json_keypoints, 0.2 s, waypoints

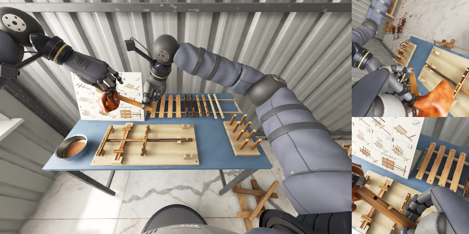R 500 74 275, -43 45 -78, 87 -4 -49, 12, tips 15 33 124, 24 60 125, 6 59 125, -10 43 56, -22 41 51. L 515 192 337, 34 -11 -93, 38 92 3, 0, tips 14 -40 125, 22 -51 126, 5 -50 126, -12 -46 122, -27 -83 109. Base. Camera 130 -9 582, 68 -8 -73, -11 -99 0
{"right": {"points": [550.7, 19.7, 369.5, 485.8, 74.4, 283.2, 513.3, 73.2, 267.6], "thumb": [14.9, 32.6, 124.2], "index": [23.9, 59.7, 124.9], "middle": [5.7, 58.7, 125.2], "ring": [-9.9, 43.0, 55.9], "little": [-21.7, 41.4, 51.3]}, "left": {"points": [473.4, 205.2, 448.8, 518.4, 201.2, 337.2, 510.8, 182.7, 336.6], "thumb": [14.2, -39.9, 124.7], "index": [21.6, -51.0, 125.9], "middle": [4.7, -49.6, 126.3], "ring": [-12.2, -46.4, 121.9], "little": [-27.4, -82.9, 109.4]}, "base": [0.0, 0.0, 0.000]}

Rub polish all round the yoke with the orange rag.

{"right": {"points": [545.6, 22.5, 378.0, 493.9, 74.9, 282.7, 512.1, 73.7, 274.3], "thumb": [14.4, 52.6, 117.3], "index": [21.9, 50.1, 121.9], "middle": [5.3, 48.3, 120.8], "ring": [-10.2, 42.5, 56.0], "little": [-21.0, 40.5, 52.1]}, "left": {"points": [487.1, 221.5, 450.4, 528.9, 215.9, 337.6, 521.3, 197.4, 337.5], "thumb": [18.5, -68.4, 111.4], "index": [19.0, -31.3, 117.0], "middle": [5.0, -39.8, 121.2], "ring": [-12.2, -46.6, 122.0], "little": [-27.4, -82.8, 109.4]}}
